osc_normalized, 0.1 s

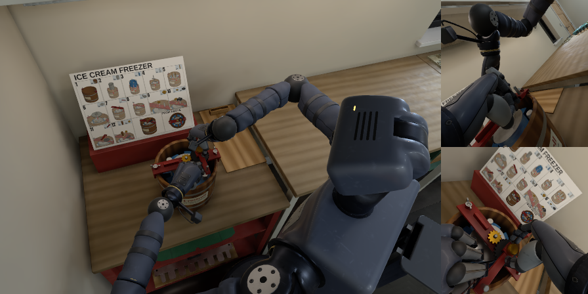R 530 -70 250, 0 0 -100, 98 -17 0, 37, tips 15 21 124, 24 73 125, 7 73 125, -10 41 65, -22 39 58. L 461 -8 233, 14 -66 -74, -17 72 -67, 0, tips 21 -44 80, 18 -48 125, 6 -44 74, -10 -40 67, -22 -39 60. Base. Camera 101 396 1063, 36 -51 -78, -76 -64 6

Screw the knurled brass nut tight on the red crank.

[0.005, -0.002, 0.000, -0.004, 0.002, 0.307, 0.22, 0.000, 0.000, 0.000, 0.000, 0.000, 0.000, 0.000, 0.000, 0.000, 0.000, 0.000, 0.000, 0.000, 0.000, 0.000, 0.000, 0.000, 0.000, 0.000, 0.000, 0.000, 1.00, 0.000, 0.000, 0.000, 0.000, 0.000, 0.000, 0.000, 0.000, 0.000, 0.000, 0.000, 0.000, 0.000, 0.000, 0.000, 0.000, 0.000, 0.000]
